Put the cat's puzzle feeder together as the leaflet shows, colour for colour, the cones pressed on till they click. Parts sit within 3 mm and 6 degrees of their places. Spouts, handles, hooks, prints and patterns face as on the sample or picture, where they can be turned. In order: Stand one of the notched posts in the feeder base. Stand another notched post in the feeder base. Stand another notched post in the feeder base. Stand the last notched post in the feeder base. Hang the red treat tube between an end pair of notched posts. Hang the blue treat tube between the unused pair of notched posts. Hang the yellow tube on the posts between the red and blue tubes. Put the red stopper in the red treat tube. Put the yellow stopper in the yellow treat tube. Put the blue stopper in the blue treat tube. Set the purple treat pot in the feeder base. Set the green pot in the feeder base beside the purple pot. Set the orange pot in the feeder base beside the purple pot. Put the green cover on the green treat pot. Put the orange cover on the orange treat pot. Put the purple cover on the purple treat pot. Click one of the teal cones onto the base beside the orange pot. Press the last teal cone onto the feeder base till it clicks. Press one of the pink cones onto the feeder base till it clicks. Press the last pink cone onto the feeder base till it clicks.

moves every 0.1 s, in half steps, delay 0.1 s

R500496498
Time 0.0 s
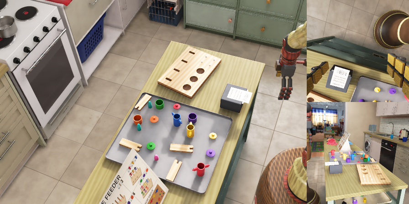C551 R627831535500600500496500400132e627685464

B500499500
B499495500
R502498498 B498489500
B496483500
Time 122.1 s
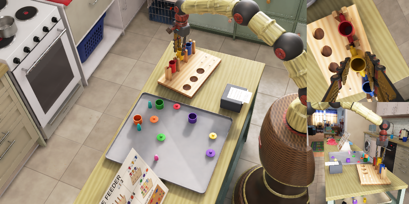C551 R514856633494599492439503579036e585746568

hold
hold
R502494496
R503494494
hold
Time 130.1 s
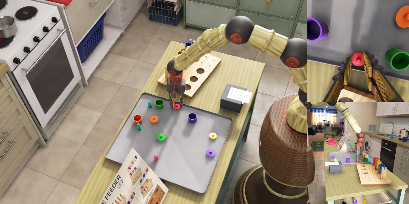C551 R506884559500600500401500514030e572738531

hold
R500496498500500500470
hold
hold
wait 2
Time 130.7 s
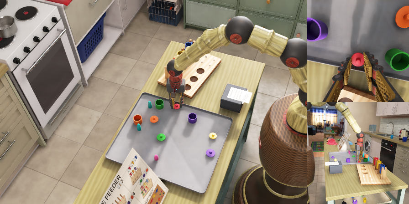C551 R506884559500600500401500514027e572738531

hold
hold
hold
hold
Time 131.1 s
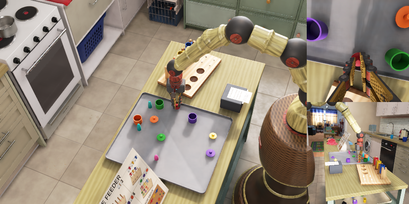C551 R506884559500600500401500514011e572738531

hold
hold
hold
hold
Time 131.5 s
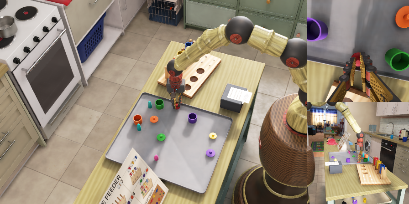C551 R506884559500600500401500514010e572738531

hold
R502474502500498500500
R501448506500494500500
R500420518500478500500
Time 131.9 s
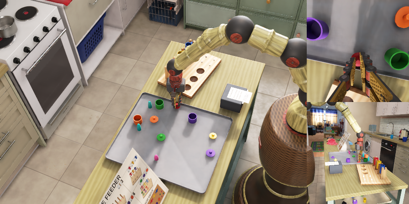C551 R506880560500600500401500512010e574736531

R501410528500464500500
R499406548500454500500
R498412564500450498500
R496424580500450498500
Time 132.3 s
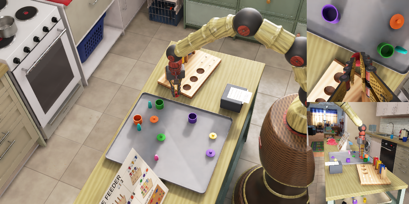C551 R506862569500600500402500482010e580728533

R495434588500450500500
R497446594502450500500
R496452598502450500500
R496460602502450500500
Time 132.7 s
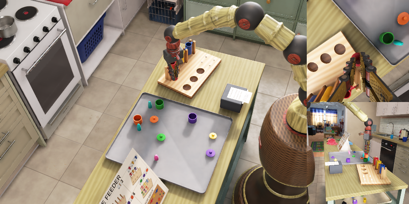C551 R504851588500600500414500449010e581729541

R496470604502452500500
R496480600502454500500
R497490592502456500500
R499502568502466500500
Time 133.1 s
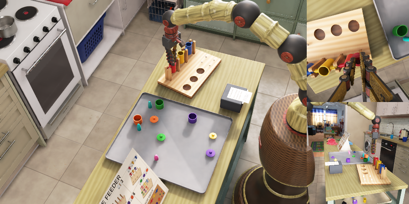C551 R502847609500600500435500424010e580736551

R500510544502476502500
R500506518502488502500
R502498504
R502494496502500500500
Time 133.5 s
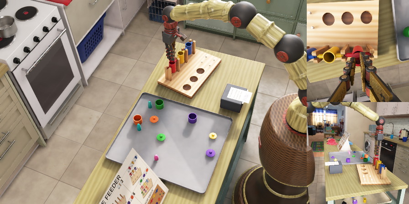C551 R502849615500600500444500417010e579739555

R502496496
R502498498
R502510500
R502520498
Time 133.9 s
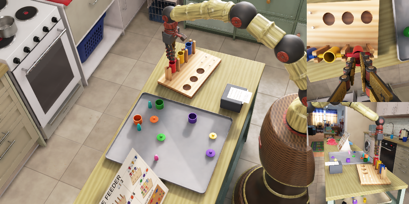C551 R502849615500600501444500417010e579740555

R502522498
R502516498
R502510498
R502508496
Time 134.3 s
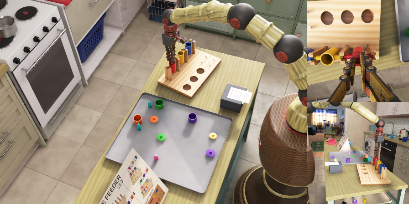C551 R502854615500600501444500417010e578742556

R502508496
R504512496
R504518496
R507522495
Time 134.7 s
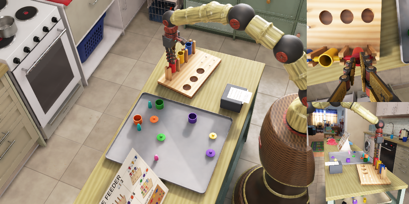C551 R502856615500600501444501417010e577742556

R509530493
R511536491
R511538491
hold
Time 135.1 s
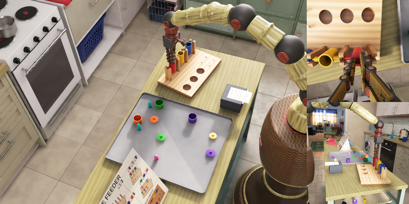C551 R502856615498600503444501417010e577743556

hold
R507526495
R504516496
R504508498
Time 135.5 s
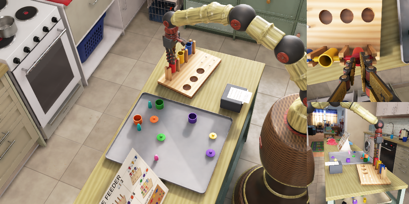C551 R502856615500600502444501417010e577743556

R504500498
R504500498
hold
hold
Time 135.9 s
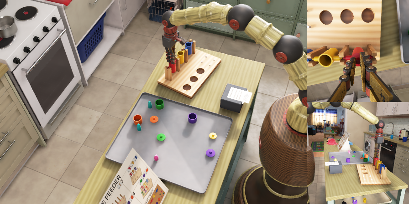C551 R502856616500600501444501417010e577743556

R504494496500500500500
hold
hold
hold
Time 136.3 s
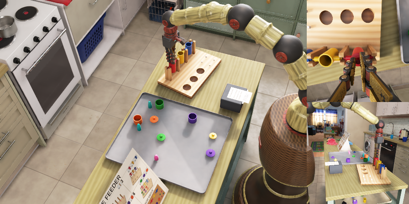C551 R502856615500600501443501417010e577743556

R502494498500500500520
hold
hold
hold
R502496496
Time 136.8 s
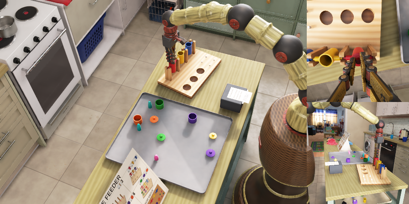C551 R502855616501600501443501417018e577743556

hold
hold
hold
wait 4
R509494493
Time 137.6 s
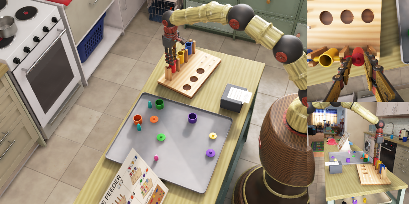C551 R502855615501600501443501417030e577743556

R524486482500500502500
R544478466
R568478447
R581482432
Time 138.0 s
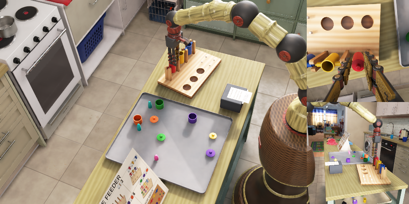C551 R510853610499600501444500417030e583734551

R586490422
R583494416
R579498411498502498500
R574500409
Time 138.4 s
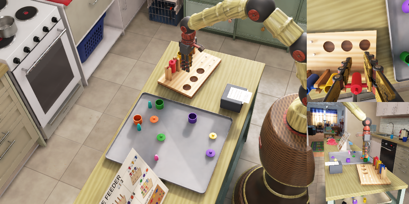C551 R527852593499600501443500418030e594720541

R570502405
R564504400
R557506395500502498500
R551508395
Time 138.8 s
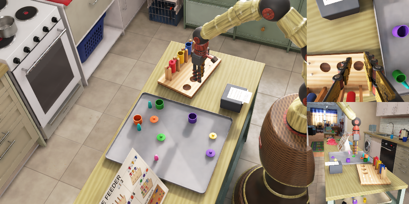C551 R540854574499600501442501418030e603712530

R545512392
R537512389498502500500
R532514387
R526516386
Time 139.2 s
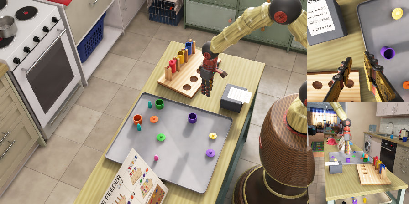C551 R548857552500600502441501419030e608708520

R520520385
R511522387
R505526386496502500500
R501530390
